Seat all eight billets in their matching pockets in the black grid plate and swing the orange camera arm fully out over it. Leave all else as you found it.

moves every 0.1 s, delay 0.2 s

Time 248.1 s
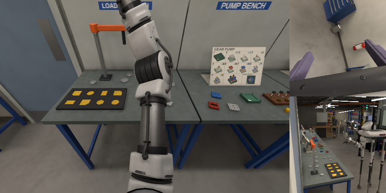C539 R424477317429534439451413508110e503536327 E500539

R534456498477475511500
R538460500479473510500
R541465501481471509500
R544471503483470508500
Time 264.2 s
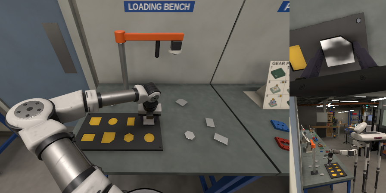C539 R504628359500598519600500499072e427557302 E500539

R500493500
R500483500
R509477500
R525479500498501500500
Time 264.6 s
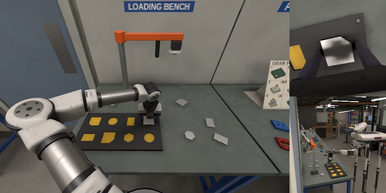C539 R504626359500598519600500499073e427557302 E500539

R541485500497502500484
R551489499497503500500
R557491499497504500500
R558493499497503500500
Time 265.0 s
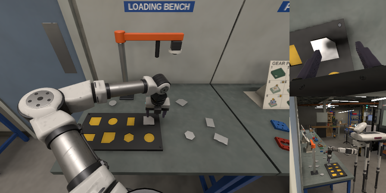C539 R515618359500599516600500497073e433553307 E500539

R559496499497503500500
R559498499497503500500
R559499498496504500500
R558501499496504500500
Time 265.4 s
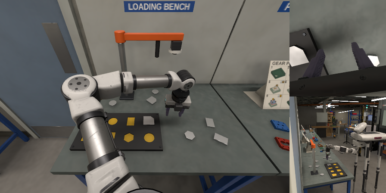C539 R539616358501599511600500492057e451551321 E500539

R558504499497503500500
R558506499497503500500
R558507499497503500500
R558508499497503500500
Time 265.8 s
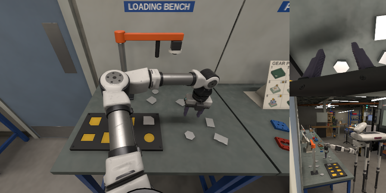C539 R563617358500600505599500487057e473552331 E500539

R552509498498503500500
R540507499498503500500
R525504500
R511502500
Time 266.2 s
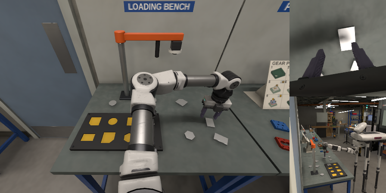C539 R586620357499600501598501483057e496556336 E500539

hold
hold
hold
R499511500500502500500
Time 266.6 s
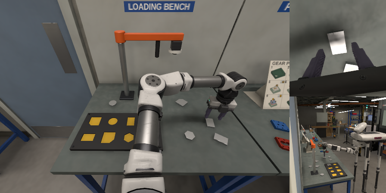C539 R590621357500600500598500482057e503558336 E500539

R499522499500504500500
R499526499
R500521500500502500500
R500512500
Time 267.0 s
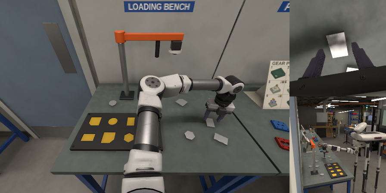C539 R590627356500600500598500478057e502560336 E500539

R500505500
hold
R500500500500500500472
hold
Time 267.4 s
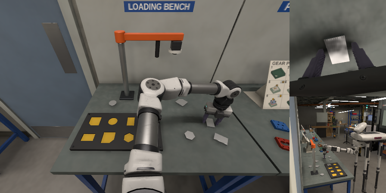C539 R590631356500600500597500477057e502563337 E500539

hold
hold
hold
hold
hold
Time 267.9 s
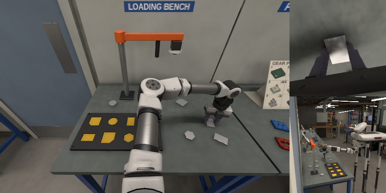C539 R590631356500600500597500477040e502563337 E500539

hold
R500488500
R498477500e497493499
R487472500500499500500
R474475500500498500500
